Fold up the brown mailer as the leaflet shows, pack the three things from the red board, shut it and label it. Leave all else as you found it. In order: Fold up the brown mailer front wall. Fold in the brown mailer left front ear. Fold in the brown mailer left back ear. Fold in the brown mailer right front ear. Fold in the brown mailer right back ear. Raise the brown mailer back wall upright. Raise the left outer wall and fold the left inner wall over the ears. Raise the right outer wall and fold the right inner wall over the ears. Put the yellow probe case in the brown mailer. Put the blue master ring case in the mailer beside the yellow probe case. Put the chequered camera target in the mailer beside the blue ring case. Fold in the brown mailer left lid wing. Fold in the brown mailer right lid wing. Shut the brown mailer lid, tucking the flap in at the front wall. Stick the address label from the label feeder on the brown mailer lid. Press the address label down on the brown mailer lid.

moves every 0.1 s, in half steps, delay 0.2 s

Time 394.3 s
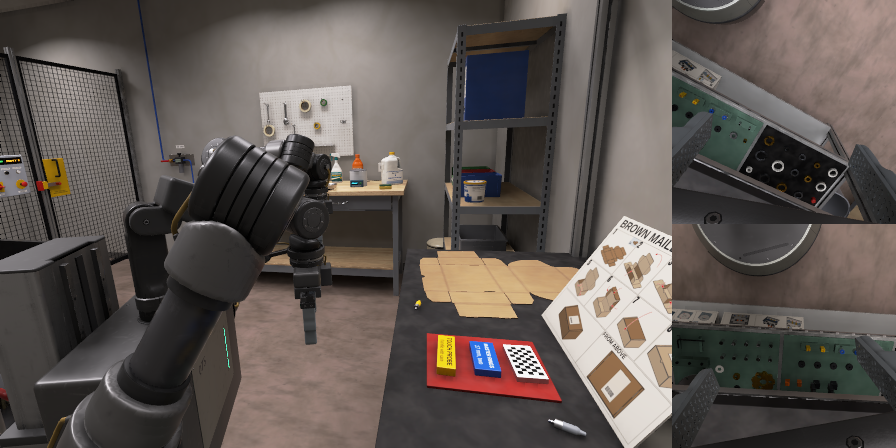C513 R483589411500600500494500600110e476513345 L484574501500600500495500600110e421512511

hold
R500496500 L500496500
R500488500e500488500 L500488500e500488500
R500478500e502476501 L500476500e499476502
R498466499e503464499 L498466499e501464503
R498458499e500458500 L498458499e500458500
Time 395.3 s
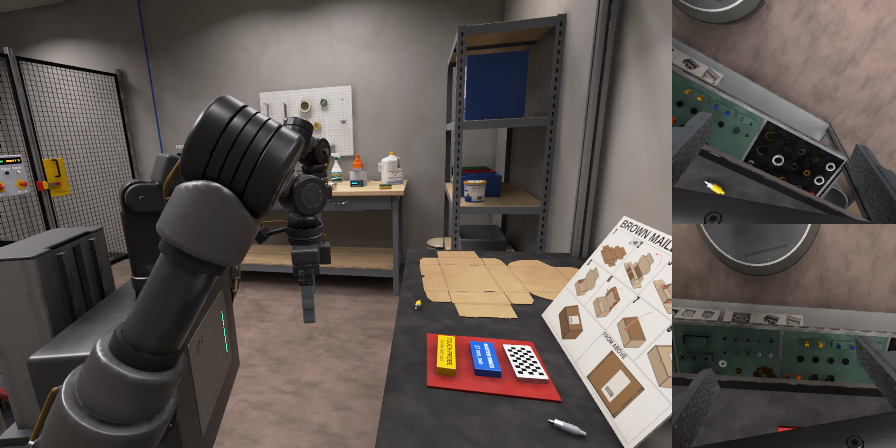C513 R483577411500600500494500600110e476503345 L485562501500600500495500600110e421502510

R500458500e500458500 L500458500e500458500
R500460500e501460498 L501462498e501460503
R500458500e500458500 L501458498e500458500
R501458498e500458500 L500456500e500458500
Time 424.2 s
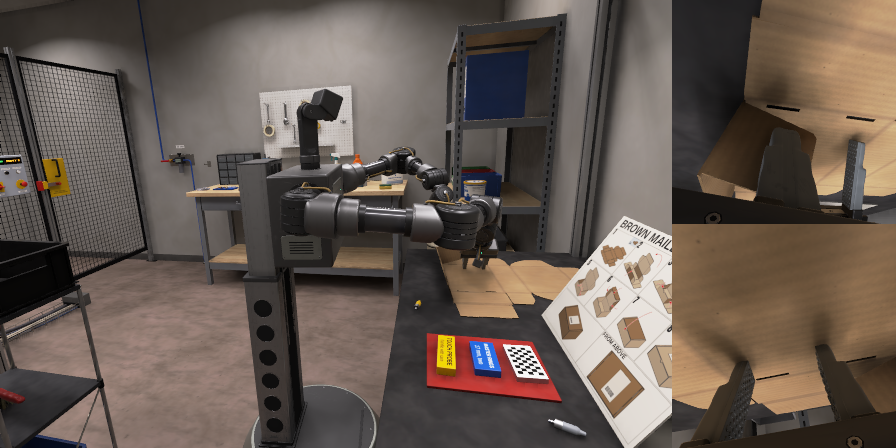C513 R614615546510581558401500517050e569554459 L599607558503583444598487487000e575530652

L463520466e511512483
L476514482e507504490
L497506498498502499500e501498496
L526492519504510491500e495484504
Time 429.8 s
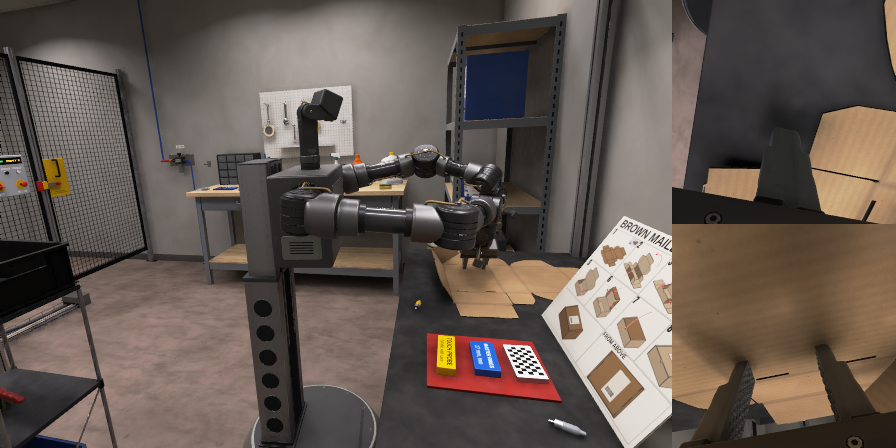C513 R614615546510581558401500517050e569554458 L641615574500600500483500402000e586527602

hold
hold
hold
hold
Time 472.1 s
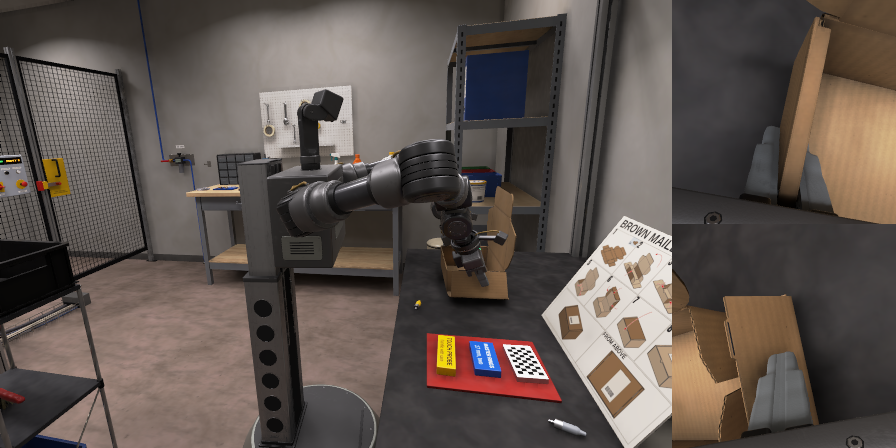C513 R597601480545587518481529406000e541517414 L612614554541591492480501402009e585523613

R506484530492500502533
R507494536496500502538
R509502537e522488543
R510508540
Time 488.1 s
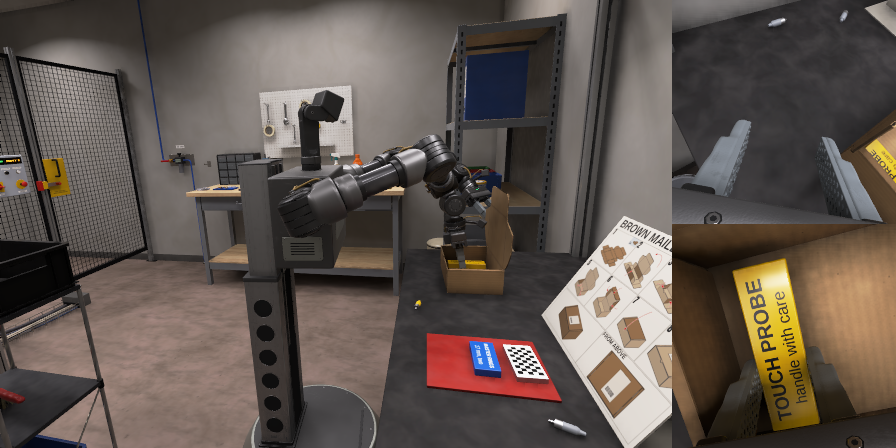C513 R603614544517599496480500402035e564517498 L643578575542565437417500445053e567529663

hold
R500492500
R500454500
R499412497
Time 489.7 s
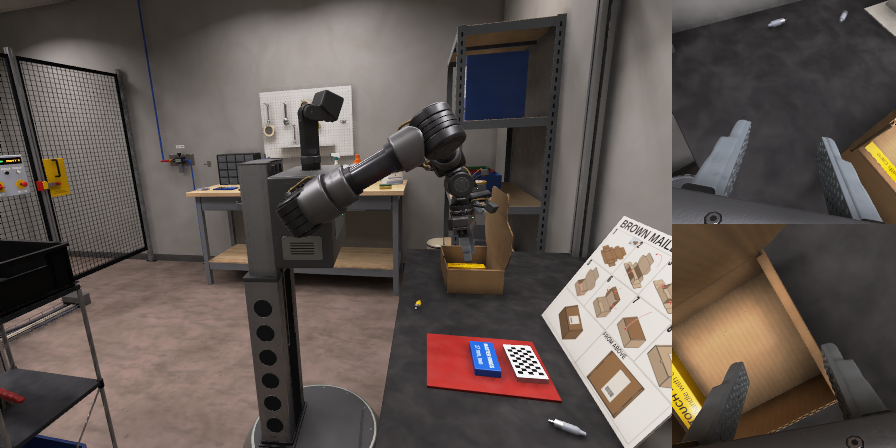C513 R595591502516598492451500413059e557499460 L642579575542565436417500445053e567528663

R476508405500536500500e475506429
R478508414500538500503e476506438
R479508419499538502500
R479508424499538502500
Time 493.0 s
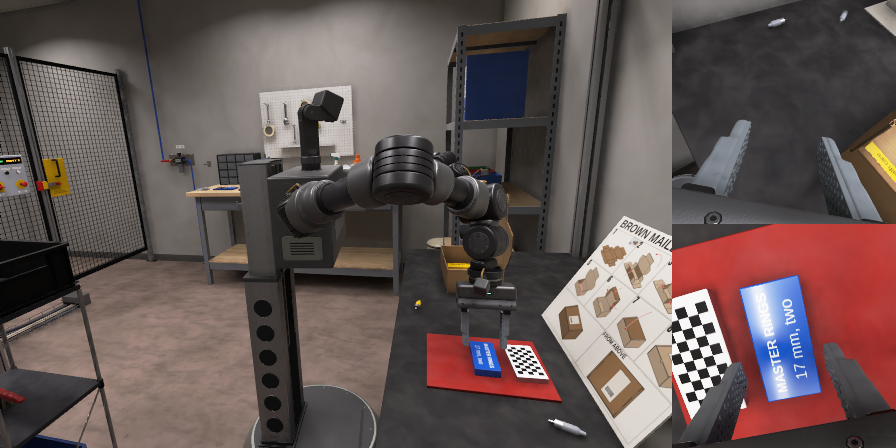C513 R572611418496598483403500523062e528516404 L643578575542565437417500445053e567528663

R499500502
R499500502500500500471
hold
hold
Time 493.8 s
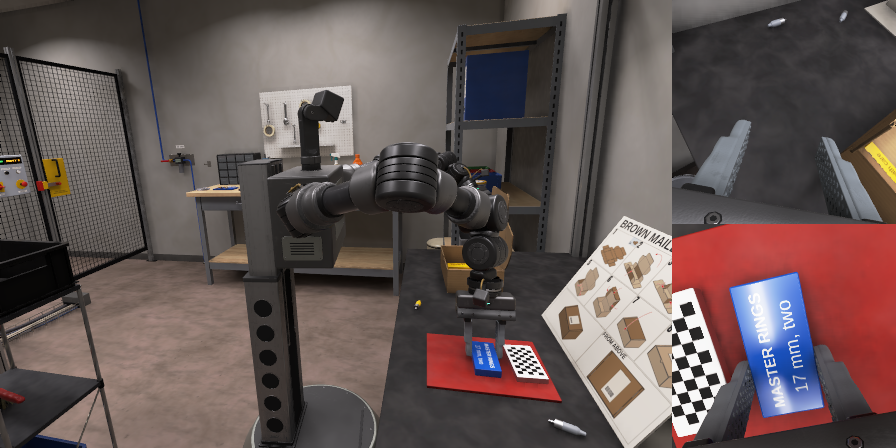C513 R572615419496598483403500523047e529518403 L642578575542565437417500445053e567528663

R504458512500494500500
R505426529500486500500
R511432553500476500500
R516460570500466500500
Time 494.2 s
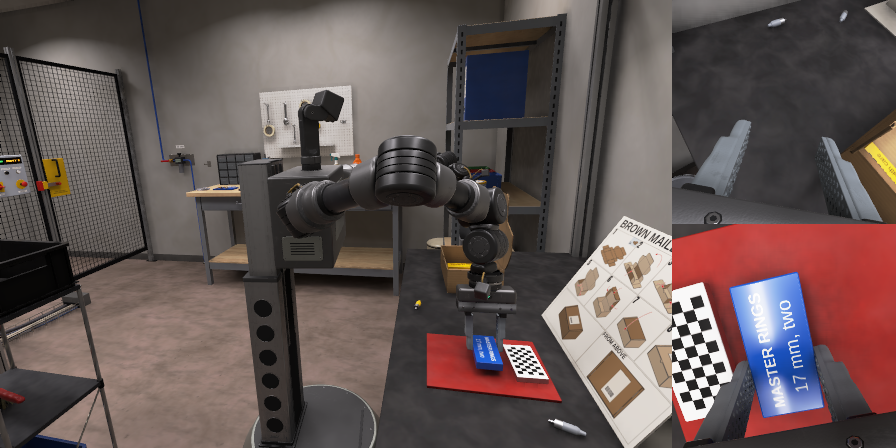C513 R573609420497598483402500520047e528515404 L643578575542565437417500445053e567528663

R517478579499462502500
R519482577499462502500e532472545
R517480579502462501500e531472547
R516478580502462501500e530476546
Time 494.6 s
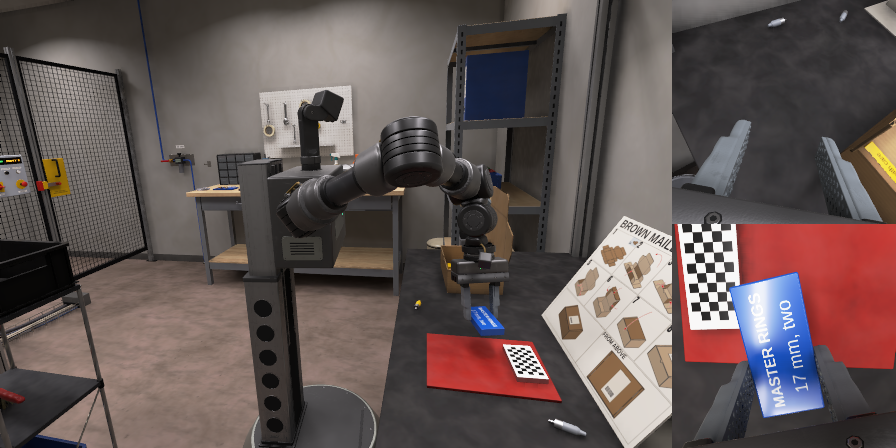C513 R576601435501598482400500496047e532508411 L643578575542565437417500445053e567528663

R517478579500462500500e528478548
R519480580500462500500e529478550
R519482580500462500500e528480552
R517482579500462500500e526482551
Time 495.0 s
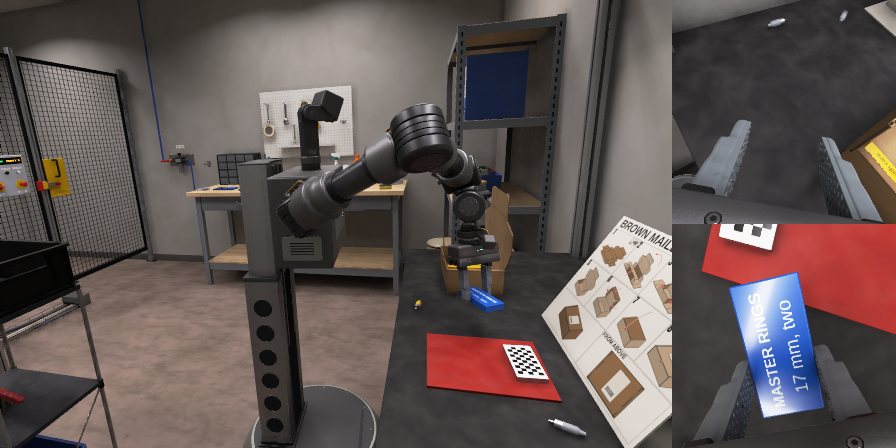C513 R580596452505598483405500467047e539502421 L642578575542565437417500445053e567529663

R518482581500462500500e525484553
R520484585501464498500e525484557
R521488591502462501500e527488564
R522490594500462500500e527490568
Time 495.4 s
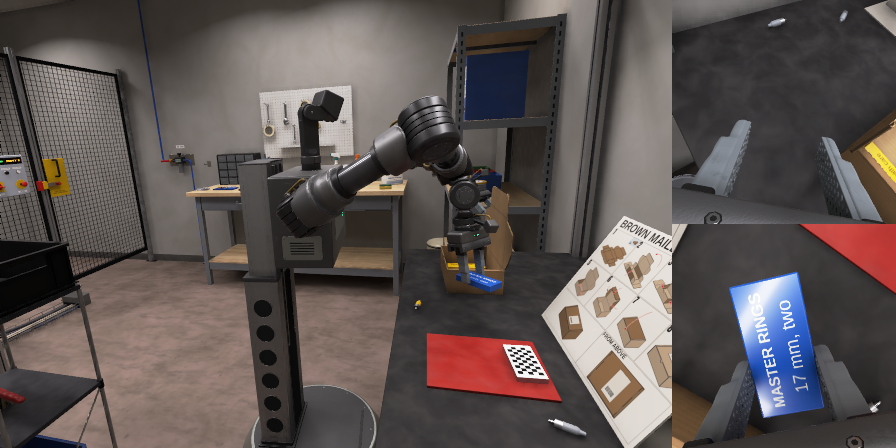C513 R584593469510598485418500442047e545498432 L642578575542565437417500445053e567528663

R526496599500462500500e530496575
R527500604500462500500e531500580
R527502607500464500500e529504584
R527504607501464498500e523506585
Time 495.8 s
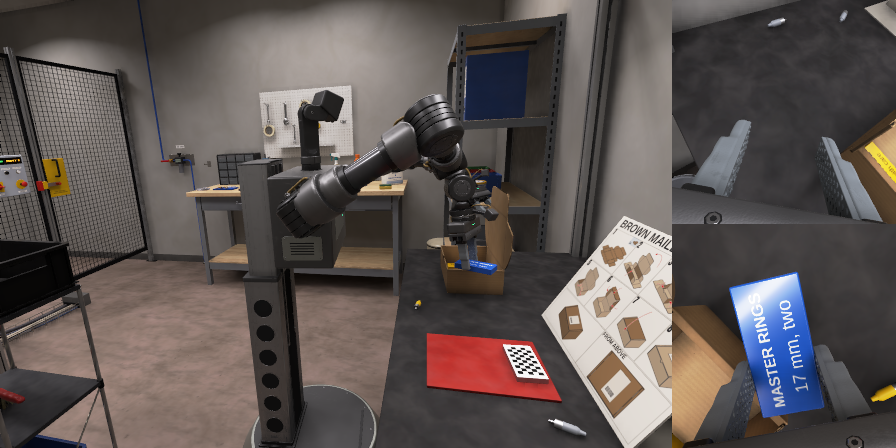C513 R590591490513598488438499422047e551496447 L642578575542565437417500445053e567529663

R529504608501462498500e519508587
R528504610501462498500e515510589
R527504607500464500500e512514590
R526504601500466500500e509514585
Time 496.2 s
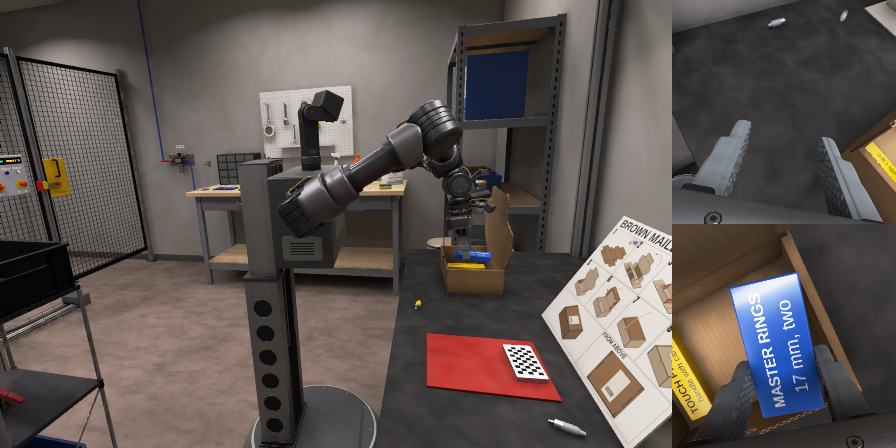C513 R596592513516598493461499408047e557498466 L642578575542565437417500445053e567529663

R517502564501478498500e503508553
R506500521
hold
hold
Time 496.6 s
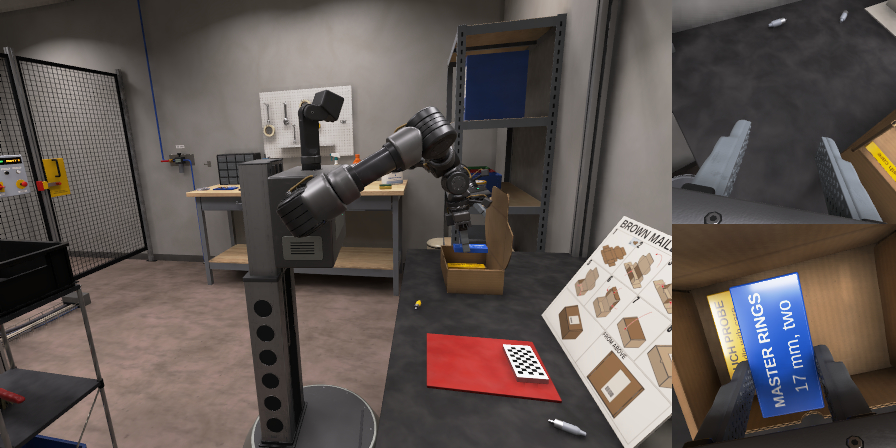C513 R601593530517598496480499402047e559500483 L643579576542564436417500445053e567528663

hold
hold
R500536500
R500574500
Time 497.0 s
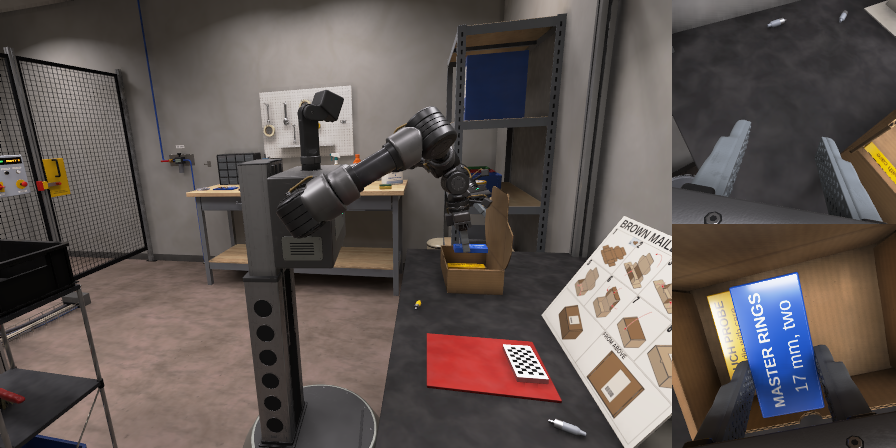C513 R600593529517598496480500402047e559500483 L642578575542565437417500445053e567528663

R498590499
R500582500
R498564499
R497544501500500500510
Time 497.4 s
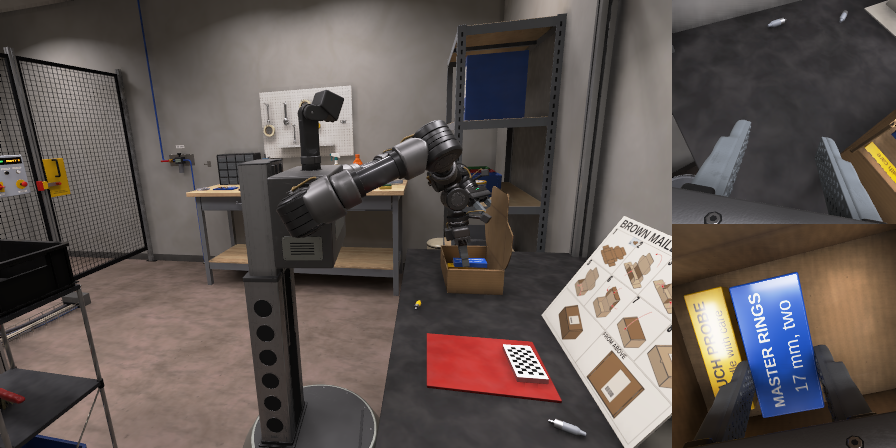C513 R600608529517598496480500402047e563508484 L643578575542565437417500445053e567528663

R498522499500500500509
hold
hold
R500492500
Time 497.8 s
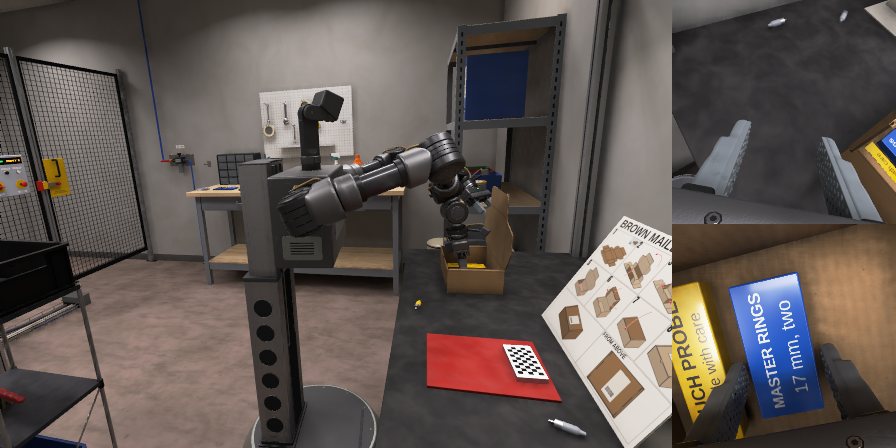C513 R600616529517598496480500402056e566516484 L642578575542565437417500445053e567528663

R500456500
R500416500e476438493
R498396496e468426491
R494400487500504500504e469432482
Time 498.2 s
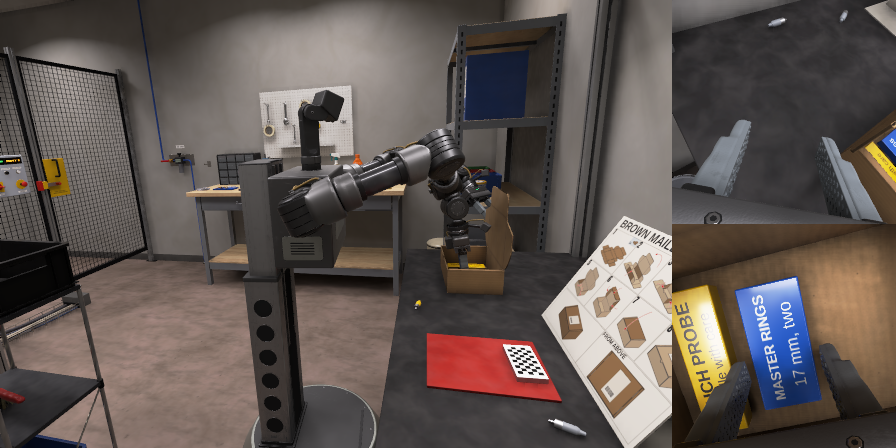C513 R601610529517598496480500402056e565514484 L643579575542565437417500445053e567528663

R490428453500514500500
R486462419500522500507
R483488400501526503500
R480496393501530503504
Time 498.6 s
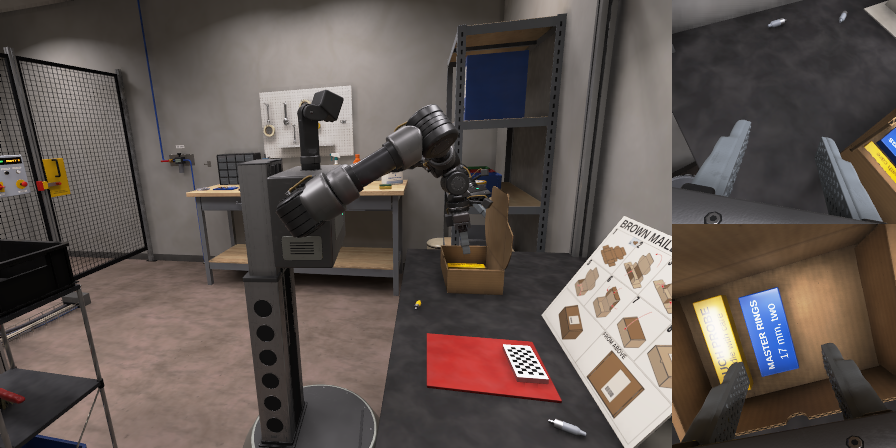C513 R599592523517598495474500403063e559500479 L642578576542564436417500445053e567528663

R480500393500530500500e483492417
R480500396498530499500e478492421
R484502398500532500500e479498424
R488504399499536502500
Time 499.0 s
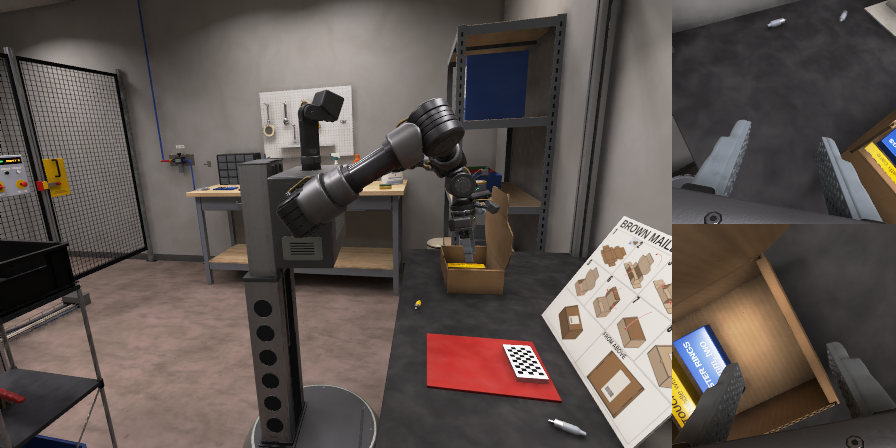C513 R595591501516598492454500411067e556497460 L642578575542565436417500445053e567528663

R492508404499536502500
R495510413500536500500
R498510417500536500500
R499508418500536500500
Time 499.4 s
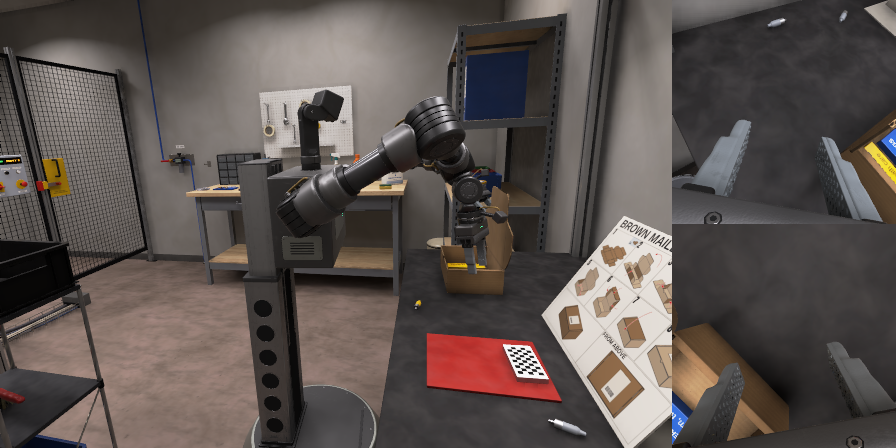C513 R592592480513598488433500426067e551498444 L642578575542565437417500445053e567528663

R499508418500536500500e480508458
R496508418500536500500
R496508418498536499500
R499508418497536501500
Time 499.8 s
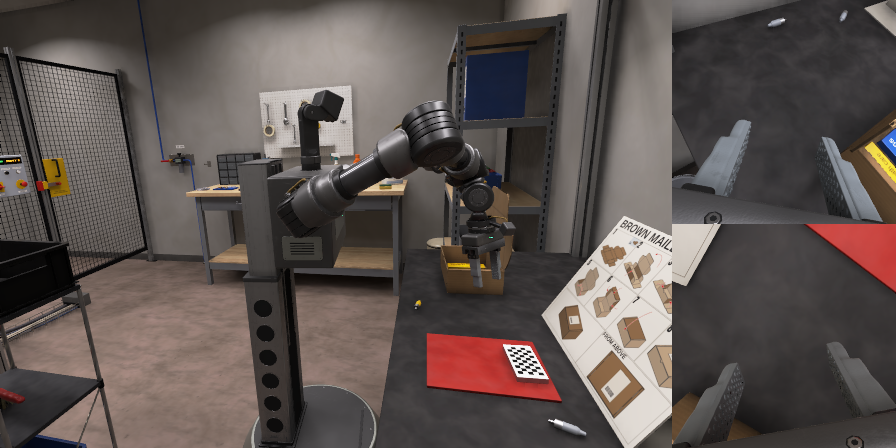C513 R592594462509599486415500447067e547501433 L642579575542565437417500445053e567528663

R499510418499536502500
R498510420500536500500
R498510417500536500500
R498508417498536499500e481510471
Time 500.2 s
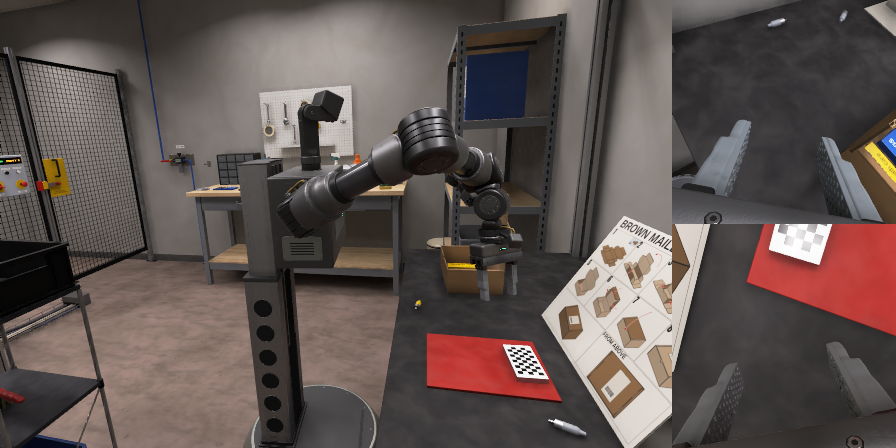C513 R591596445505599483404500471067e543504424 L642578575542565436417500445053e567529663

R498508420498536499500
R497508421500536500500
R498510420500536500500
R498508424498534499500
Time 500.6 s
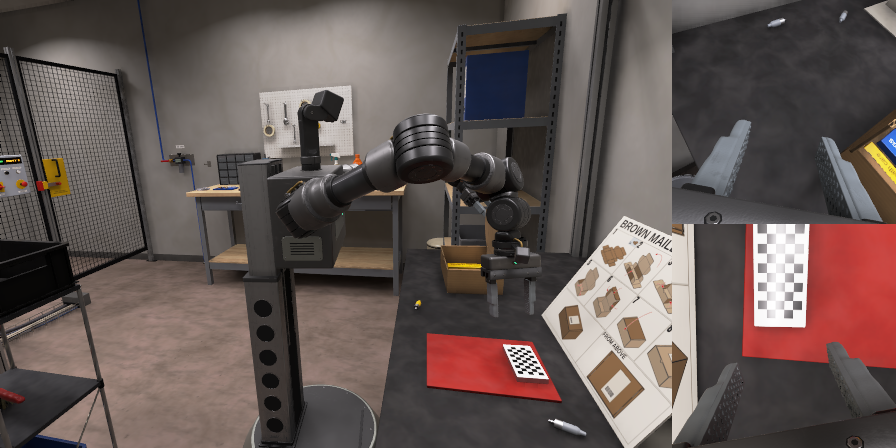C513 R590598427500598483400500498067e539507417 L642578575542565437417500445053e567528663

R499504451498522499500
R499500483
hold
hold
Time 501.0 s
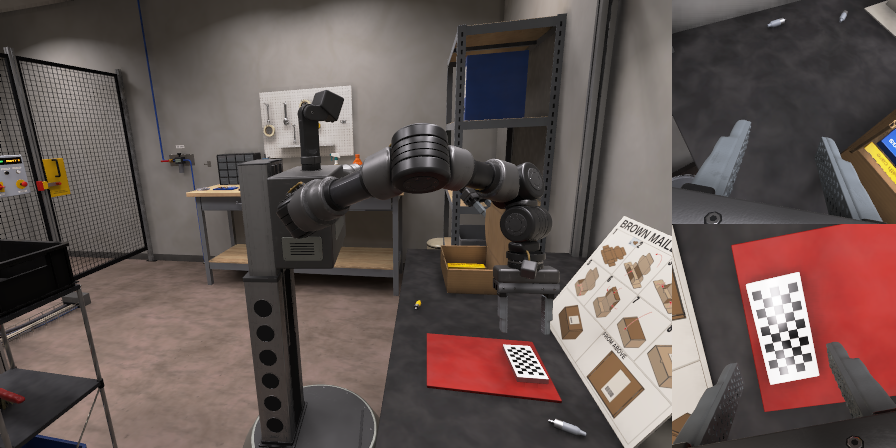C513 R590600414497599483402500518067e536511413 L642578575542565437417500445053e567529663

hold
hold
R499538497500500500512
R498572496500502500500
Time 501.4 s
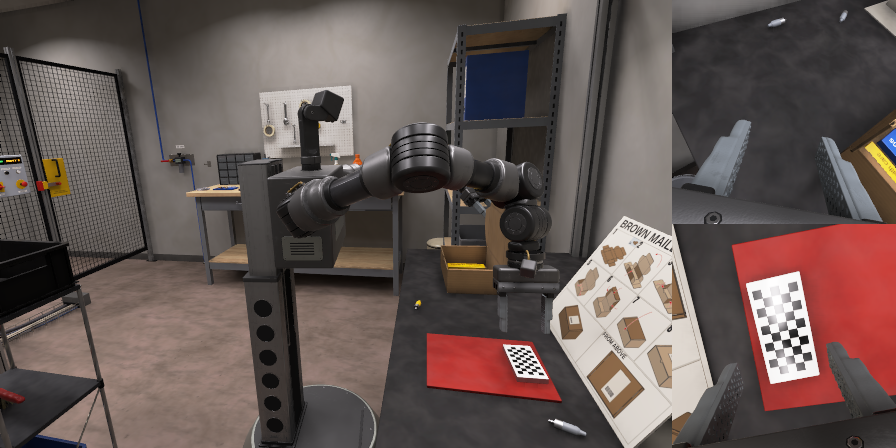C513 R590600415497598483402500518067e536511413 L642578575542565437417500445053e567529663

R498578496e513538494
R499558497
R499530502
hold
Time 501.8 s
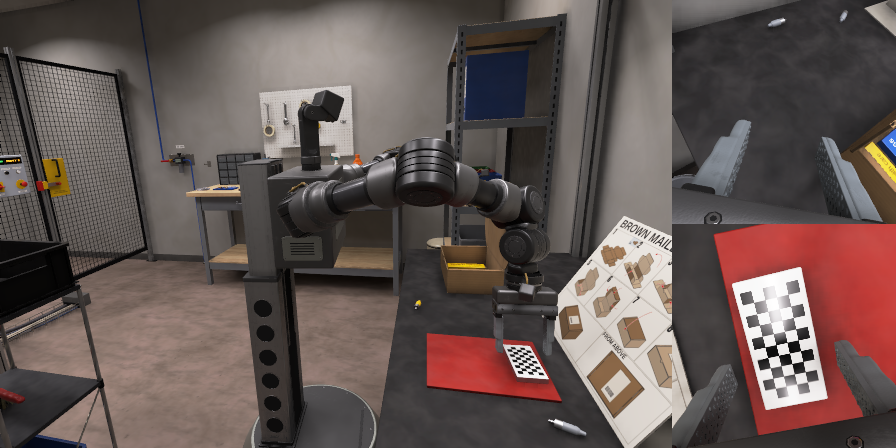C513 R590613414497598483402500519079e539517412 L643578575542565437417500445053e567529663

hold
R498500499500500500461
hold
hold
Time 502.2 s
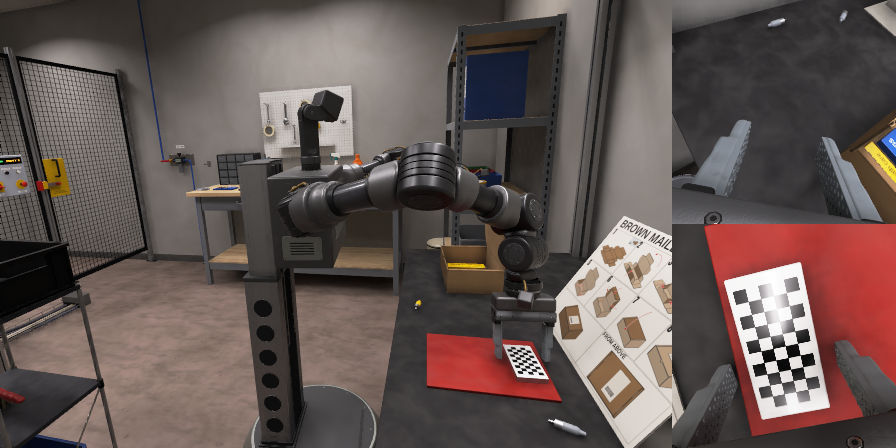C513 R590615414497598483402500519079e539519412 L642578575542565437417500445053e567528663

hold
hold
hold
R501492503500498500500
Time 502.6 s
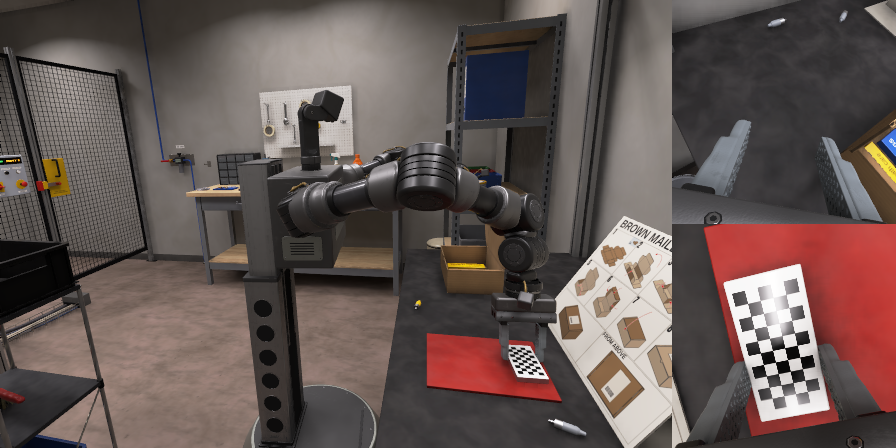C513 R590615414497598483402500519055e539519412 L642578575542565437417500445053e567528663

R498460513500494500500
R498426528500488500500
R496430553500478500500
R493458572500468500500
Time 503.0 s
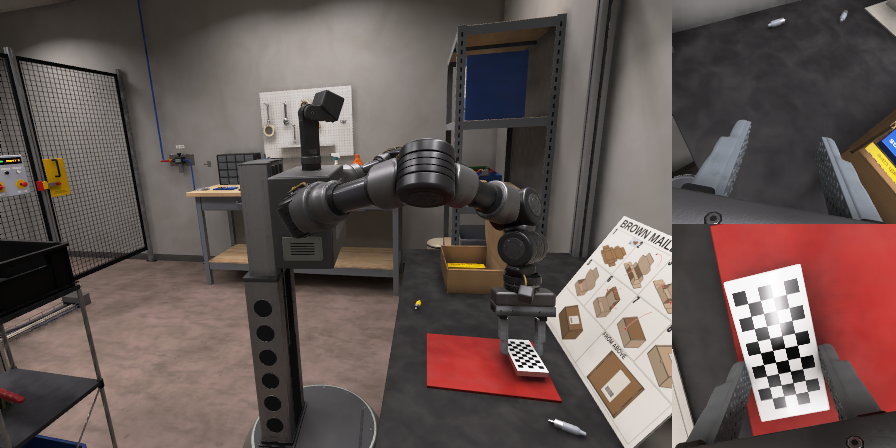C513 R590610416497598483401500516055e539517412 L643579575542565437417500445053e567529663

R493476579500464500500
R494480578501464503500e510472528
R493480579501462503500e512470532
R494480582500462500500e512474532
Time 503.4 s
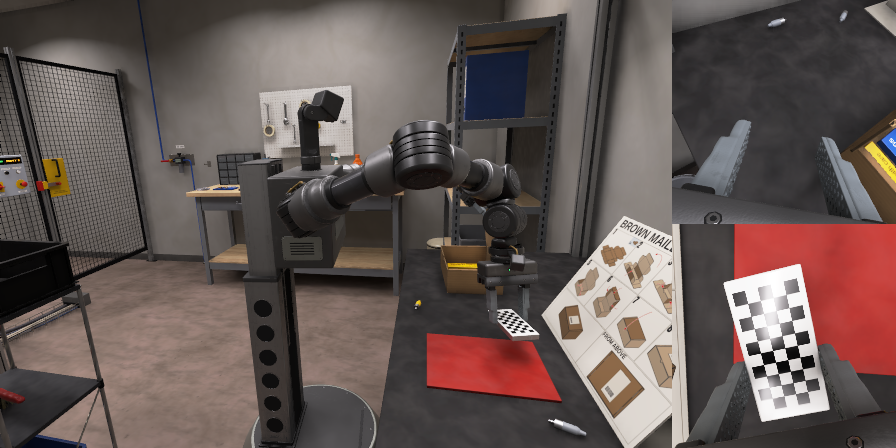C513 R589601431502598483400500492055e538510415 L643578575542565437417500445053e567529663

R494480582500464500500e513478530
R493480579500464500500e514478533
R493480579500464500500e513476535
R493482579500464500500e513478538
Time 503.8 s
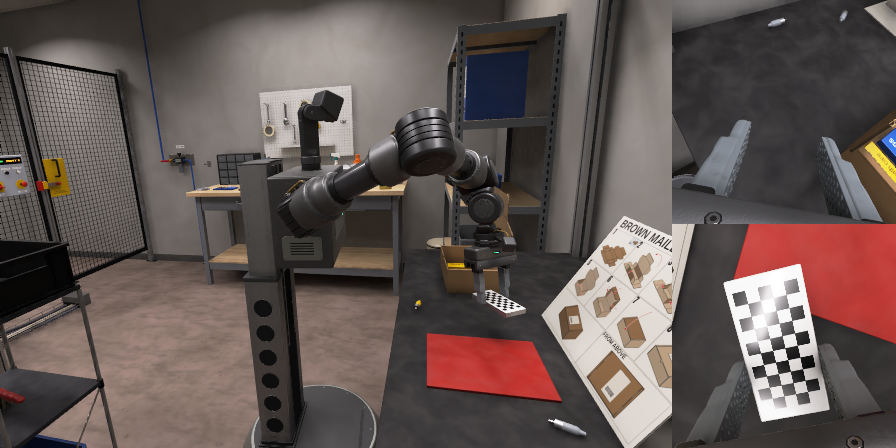C513 R587597448506598483406500465055e541504422 L642578575542565437417500445053e567528663

R495482580502464501500e516480542
R496482582502464501500e516482544
R501486582500464500500e518484548
R505490580500464500500e521488552
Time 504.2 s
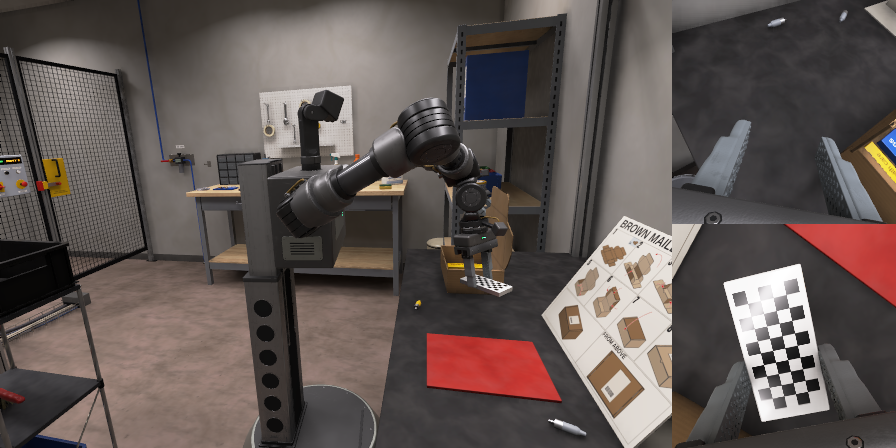C513 R586593465510599486419500441055e544500430 L642578575542565437417500445053e567528663

R509492580500462500500e521490552
R514496581500462500500e521494555
R518500581500464500500e523498559
R522502582501464498500e524502562
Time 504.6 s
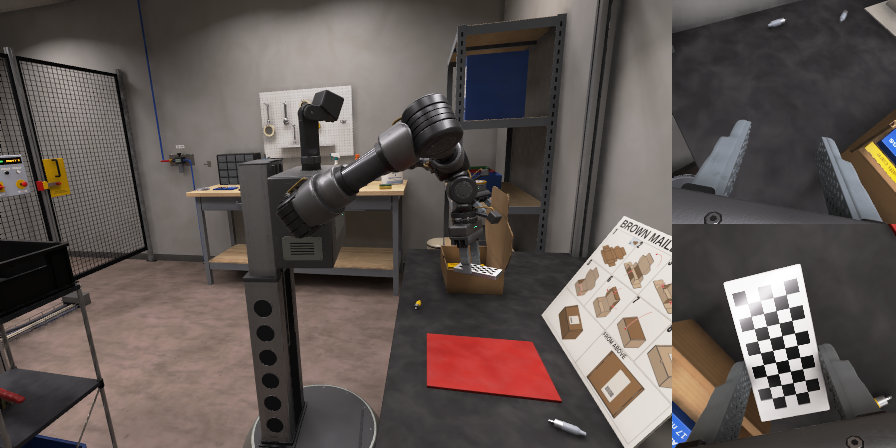C513 R588591482513599489438499422055e549497441 L643578575542565437417500445053e567528663

R524502583501464498500
R524504583500462500500
R522502582500462500500
R521502576501466498500
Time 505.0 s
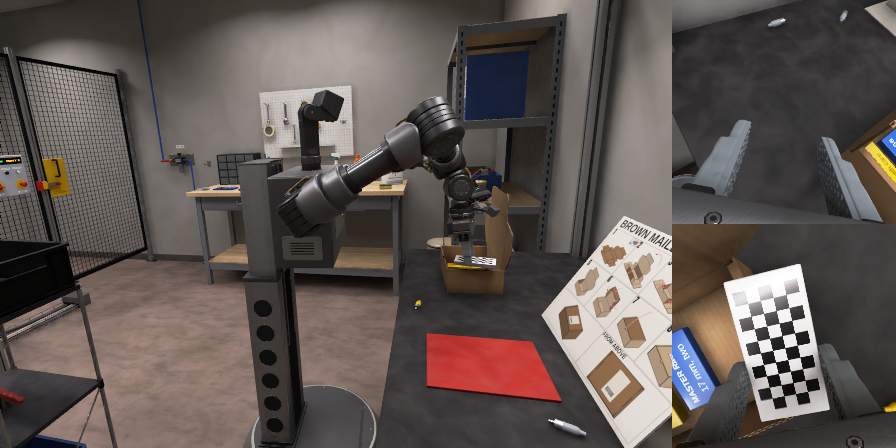C513 R593592500516599493461500408055e554497454 L642578575542565437417500445053e567528663

R513502549501480498500
R505500518500492500500
hold
hold
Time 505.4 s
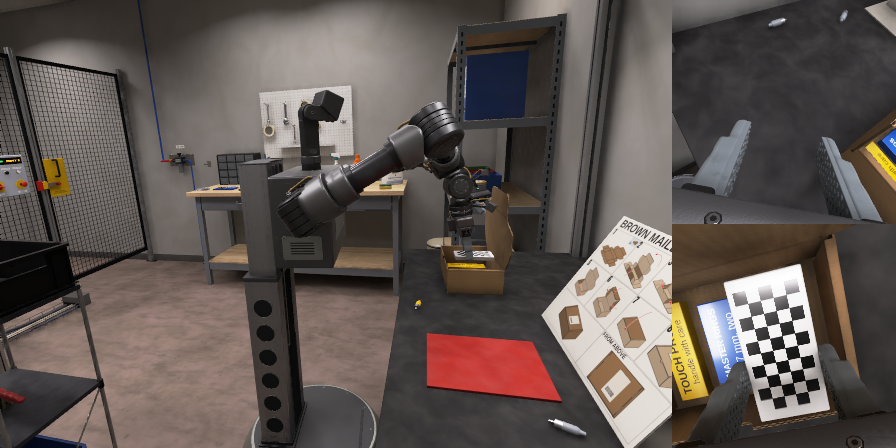C513 R597593513517599496480500402055e558499466 L643579576542565436417500445053e567528663

hold
hold
R498536499
R498574499e523542505
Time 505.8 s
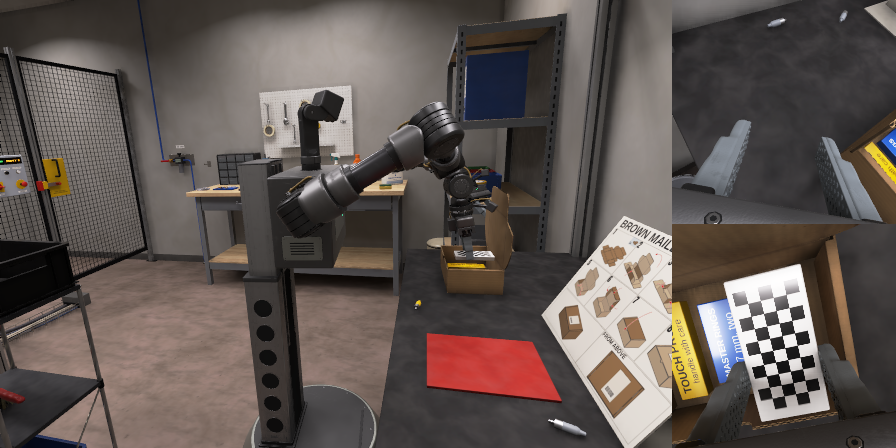C513 R597593513516599497481500402055e558499466 L642578575542565437417500445053e567528663

R499590497e528554509
R500580500e524552507
R499562502501500498500e518542505
R497544501501500498510
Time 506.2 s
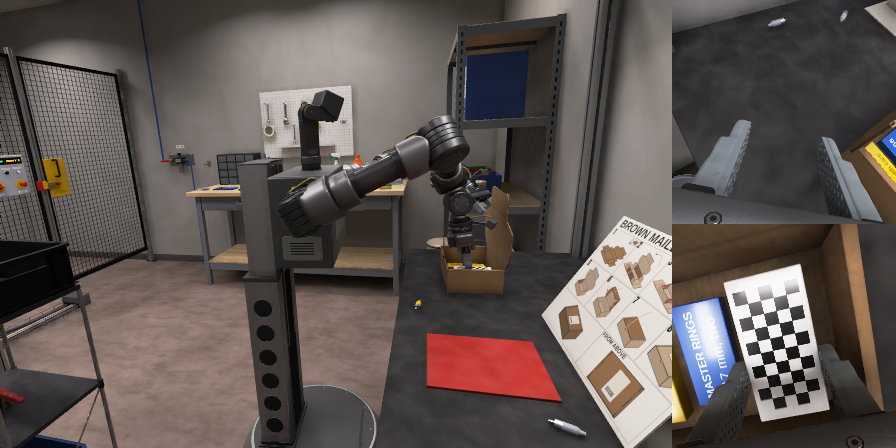C513 R597608512516599496481500402055e562506467 L643578575542565437417500445053e567528663

R498522499501500498509
hold
hold
R500500500
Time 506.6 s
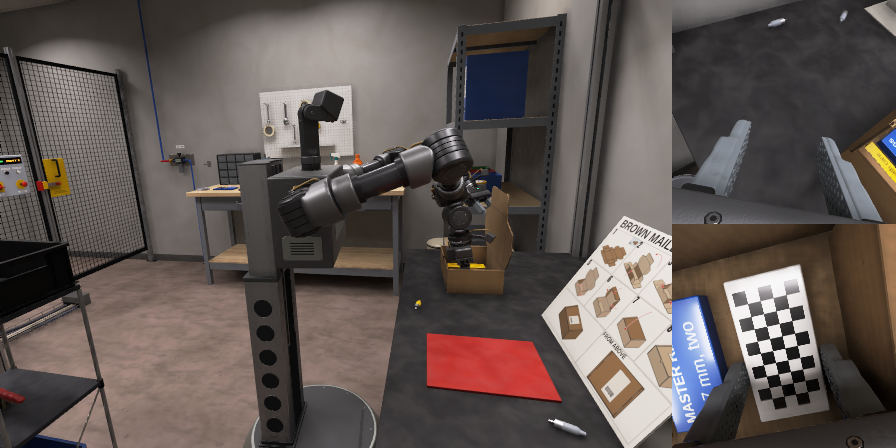C513 R597616512517598497481500402064e565513467 L642578575542565437417500445053e567528663

R500506500
R500510500
R500508500
hold
hold
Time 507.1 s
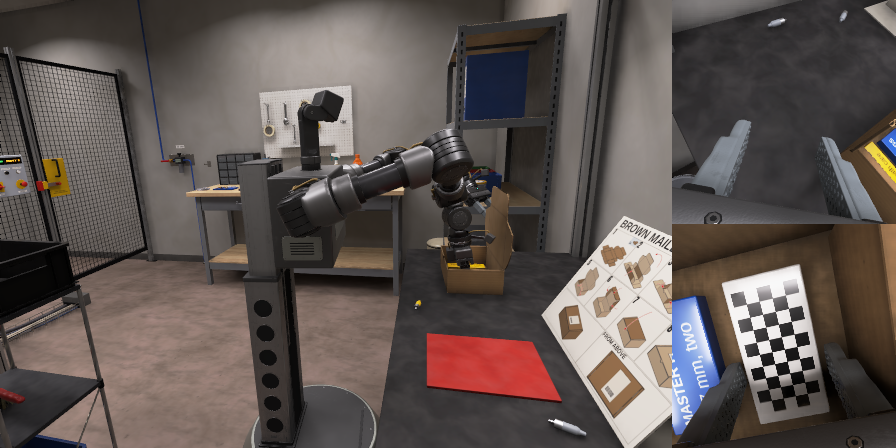C513 R597616512517598497481500402064e565514467 L642578575542565436417500445053e567528663

L498500467500514500508
L489498440500528500513
L472500452500524500500
L453500481500516500511
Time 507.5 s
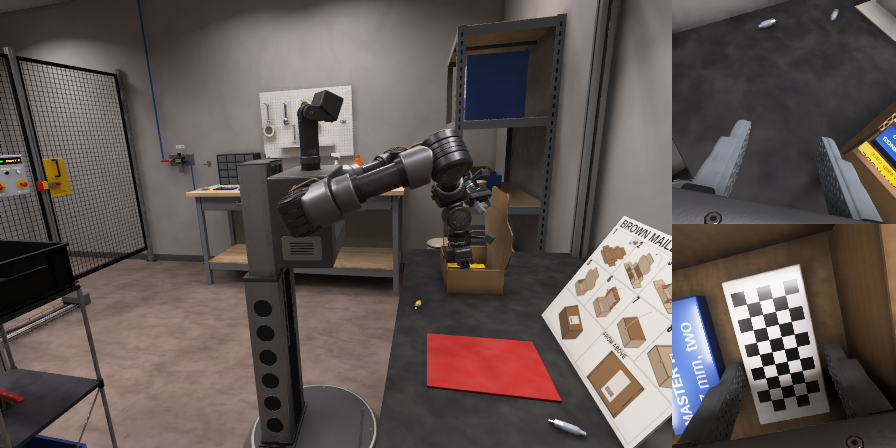C513 R597616512517598497480500402064e565514467 L641578571538564434413500450054e568529661

L443500488e484494521
L445498478499504502505
L453498462499508502500
L467498449500512500500
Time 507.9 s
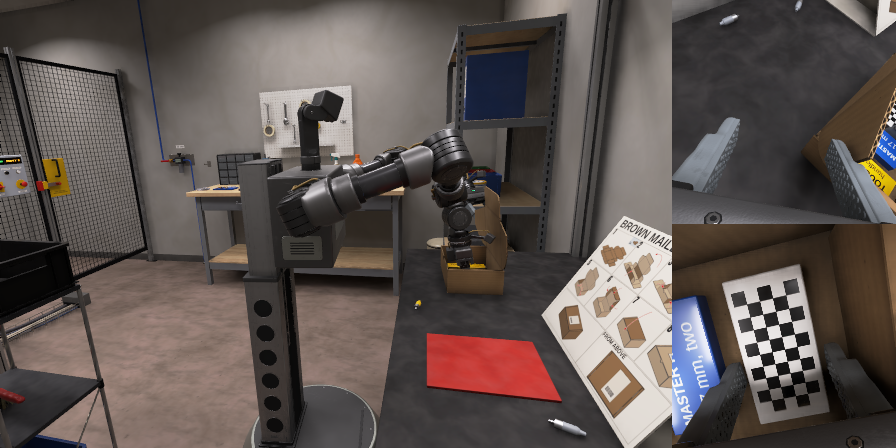C513 R597616512517598496480500402063e565514467 L632578566531564430409501460074e568528661

L481500442500520500500
L493500438499528502500
L505500441499534502500
L508500448500536500482
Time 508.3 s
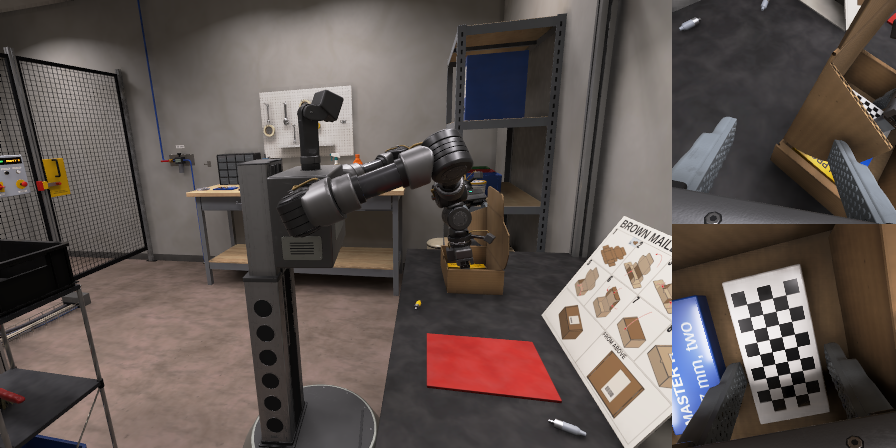C513 R597616512517598497481500402063e565514467 L626578556523565427404501471075e571527658

L499500461500528500500
L488500471500520500467
L483502479500516500500
L486502481500514500484
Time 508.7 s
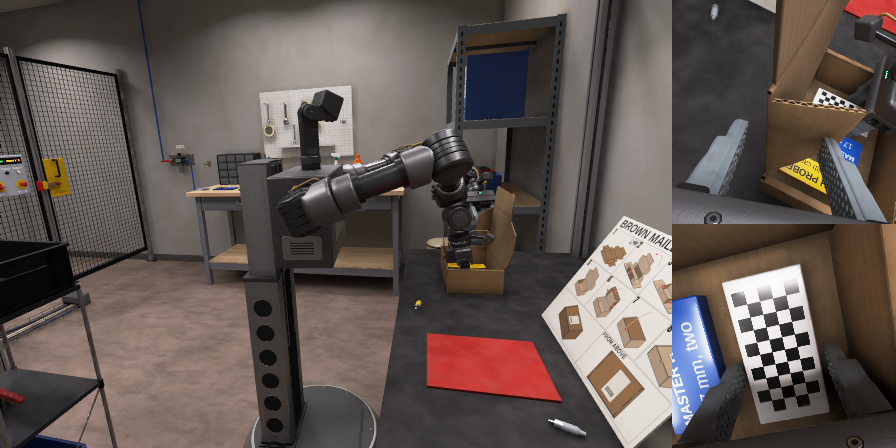C513 R597616512517598497480500402063e565514468 L625578546505565424400500494051e577527646

L497502483
L507500483500502500490
L512500486500500500490
L513500487500500500493
